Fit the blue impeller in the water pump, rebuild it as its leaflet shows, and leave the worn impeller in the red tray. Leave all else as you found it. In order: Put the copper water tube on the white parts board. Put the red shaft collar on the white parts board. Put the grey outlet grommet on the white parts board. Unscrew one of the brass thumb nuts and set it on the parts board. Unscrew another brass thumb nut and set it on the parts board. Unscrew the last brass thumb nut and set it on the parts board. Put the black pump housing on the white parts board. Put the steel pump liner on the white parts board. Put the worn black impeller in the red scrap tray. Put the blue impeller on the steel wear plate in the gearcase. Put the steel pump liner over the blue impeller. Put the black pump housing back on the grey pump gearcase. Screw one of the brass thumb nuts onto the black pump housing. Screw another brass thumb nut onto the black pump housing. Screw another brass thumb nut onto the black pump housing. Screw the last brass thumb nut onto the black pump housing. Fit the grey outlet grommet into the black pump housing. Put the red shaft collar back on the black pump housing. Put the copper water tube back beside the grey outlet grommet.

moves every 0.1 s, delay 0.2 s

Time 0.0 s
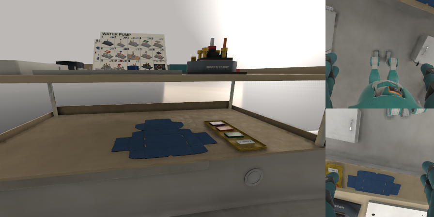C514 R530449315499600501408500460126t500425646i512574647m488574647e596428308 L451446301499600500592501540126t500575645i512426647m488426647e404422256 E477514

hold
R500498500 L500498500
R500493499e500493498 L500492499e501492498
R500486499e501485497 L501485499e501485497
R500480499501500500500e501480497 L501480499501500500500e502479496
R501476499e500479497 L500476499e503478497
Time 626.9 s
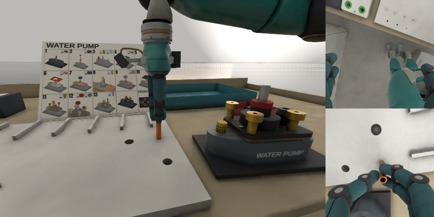C518 R496526322500600500490500600000t500492645i512507646m488509647e570478318 L410448244500600499588501548126t500575645i512426647m488426647e389423181 E471518

hold
R500489500
R502477500
R511467500e511480500
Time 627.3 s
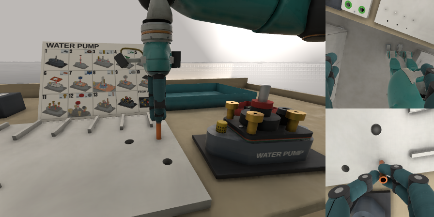C518 R496524322500600500490500600000t500492645i512506646m488509647e570477318 L410448244500600499588501548126t500575645i512426647m488426647e389423181 E471518

R523462498e521474498
R534460497500500500500e532467493
R541461496e539468488
R546464496e542475484
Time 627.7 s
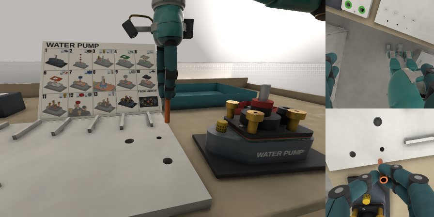C518 R503510321500600500490500600000t500492645i512506646m488509647e575470318 L410448244500600499588501548126t500575645i512426647m488426647e389423182 E471518

R549468495e543479480
R550471495
R552474496
R555479496
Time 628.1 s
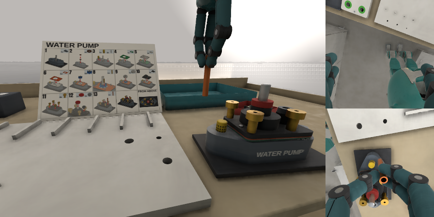C518 R527493319499600501490499600000t500492645i512506646m488509647e599455308 L410447244500600499588500548126t500575645i512426647m488426647e389423181 E471518

R556485495
R554495494
R550506495
R536517496
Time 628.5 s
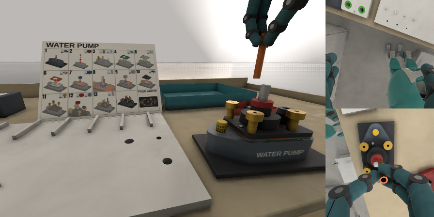C518 R548487317499600501490499600000t500492645i512506646m488509647e614449295 L410448244500600499588500548126t500575645i512426647m488426647e389423181 E471518

R521523498
R509521499
R502513500
R500506500
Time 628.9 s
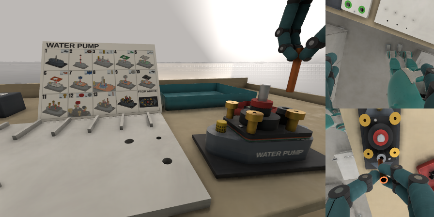C518 R562495316500600500490500600000t500492645i512506646m488509647e625442277 L410448244500600499588500548126t500575645i512426647m488426647e389423182 E471518

hold
R500500500
hold
hold
hold
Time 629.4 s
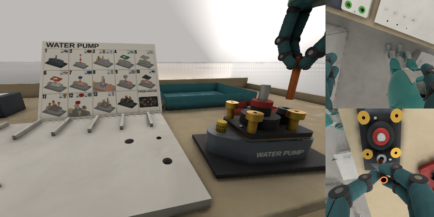C518 R562497316500600500490499600000t500492645i512506646m488509647e626441276 L410447244500600499588501548126t500575645i512426647m488426647e389423181 E471518

R500500500501500499500
R500501499504500499500
R500502499505500499500
R501503499
R500504500
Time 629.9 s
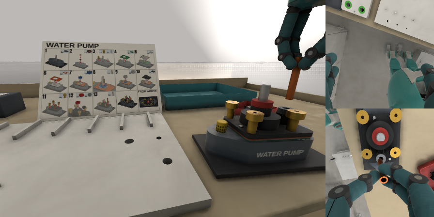C518 R562497316501600503490497599000t500492645i512506646m488509647e626441275 L410448244500600499588501548126t500575645i512426647m488426647e389423181 E471518

R500505500
R500505500
R501505500
R500505500
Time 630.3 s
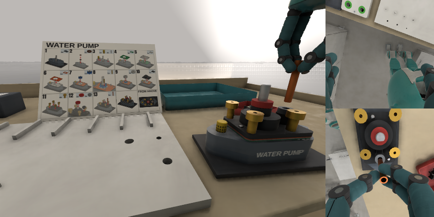C518 R562499316501600505490495599000t500492645i512506646m488509647e626441274 L410448244500600499588501548126t500575645i512426647m488426647e389423181 E471518

R500505500
R500505500
R500505500
R500505500
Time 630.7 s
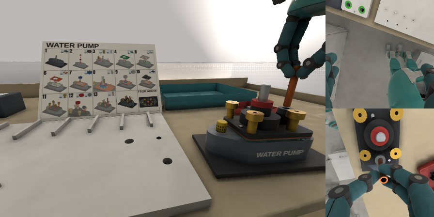C518 R562502316501600505490495599000t500492645i512506646m488509647e626441274 L410448244500600499588501548126t500575645i512426647m488426647e389423181 E471518

R500505500
R500505499
R500505499
R500505500
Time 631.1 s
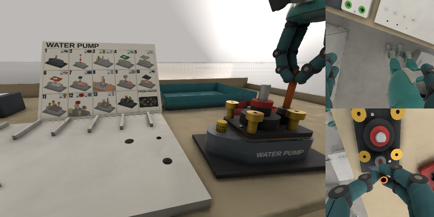C518 R562504316501600505490495599000t500492645i512506646m488509647e626441275 L410447244500600499588501548126t500575645i512426647m488426647e389423181 E471518

R500505500
R500505500
R500505500
R500505500
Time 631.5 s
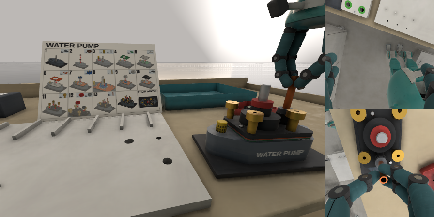C518 R562506316501600505490495599000t500492645i512506646m488509647e626441275 L410448244500600499588501548126t500575645i512426647m488426647e389423181 E471518

R500505500
R500504500
hold
hold
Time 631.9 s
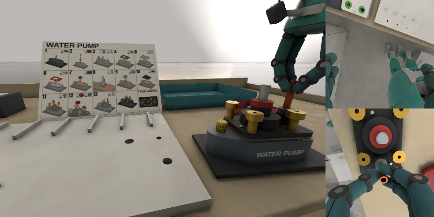C518 R562509316501600505490495599000t500492645i512506646m488509647e626441275 L410448244500600499588501548126t500575645i512426647m488426647e389423181 E471518

hold
R500501500
R500502500
R500503500
hold
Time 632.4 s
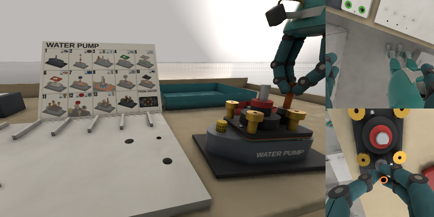C518 R562509316501600505490495599000t500492645i512506646m488509647e626441275 L410447244500600499588501548126t500575645i512426647m488426647e389423181 E471518

R500502500
hold
hold
hold
R500500500t500502499i500500499m500498499
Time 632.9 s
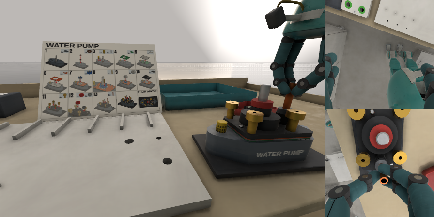C518 R562510316501600505490495599000t500492645i512505646m488509647e626442275 L410448244500600499588501548126t500575645i512426647m488426647e389423182 E471518

Rt500496500i500505501m500503500
R500500500t500490500i500511501m500508500
Rt500489501i500513501m500509500
Ri500512501m500508500
Rt500496500i500508500m500505500
Ri500502500m500502500
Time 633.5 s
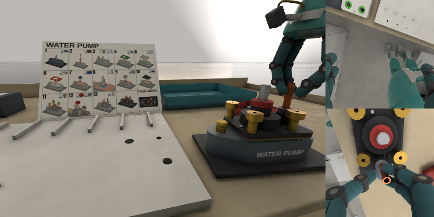C518 R562510316501600505490495599013t500484645i512514646m488515647e626441275 L410448244500600499588501548126t500575645i512426647m488426647e389423181 E471518

hold
Rm500499500
Ri500499500
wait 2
R500491500t500491500i500508500m500509500
R500481499t500483500i500517500m500517500
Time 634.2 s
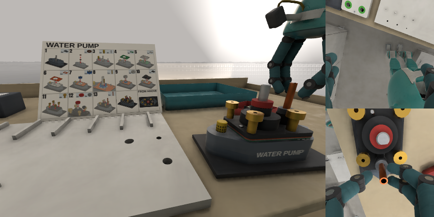C518 R562510316501600505490495599022t500480645i512519647m488519647e626441275 L410447244500600499588501548126t500575645i512426647m488426647e389423181 E471518

R502474496t500483500i500517500m500517500
R505470492i500512500
R508471486500500499500t500495500
R509477483
